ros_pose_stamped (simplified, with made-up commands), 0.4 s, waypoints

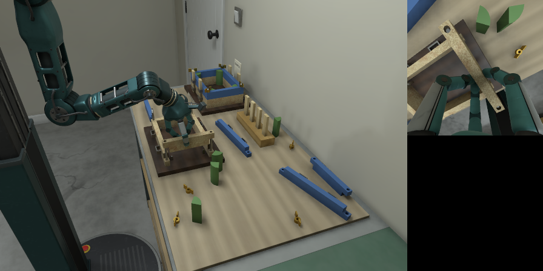R 407 -48 121, 16 -9 -98, -87 -48 -10, 10, tips 0 -6 147, 21 12 153, -7 4 148. Base. Camera 216 -878 709, 25 79 -56, 95 -31 -2
pose: {position: {x: 0.4072, y: -0.0481, z: 0.1213}, orientation: {x: -0.854, y: 0.512, z: -0.094, w: 0.005}}
gripper: {position: 0.0096}
thumb: {thumb_x: 0.0000, thumb_y: -0.0063, thumb_z: 0.1467}
index: {index_x: 0.0213, index_y: 0.0123, index_z: 0.1532}
middle: {middle_x: -0.0072, middle_y: 0.0042, middle_z: 0.1480}
base: {forward: 0.0000, left: 0.0000, turn_left: 0.000}

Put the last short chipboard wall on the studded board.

pose: {position: {x: 0.4072, y: -0.0482, z: 0.1142}, orientation: {x: -0.854, y: 0.512, z: -0.094, w: 0.005}}
gripper: {position: 0.0091}
thumb: {thumb_x: 0.0000, thumb_y: 0.0065, thumb_z: 0.1385}
index: {index_x: -0.0147, index_y: -0.0087, index_z: 0.1282}
middle: {middle_x: 0.0137, middle_y: -0.0078, middle_z: 0.1310}
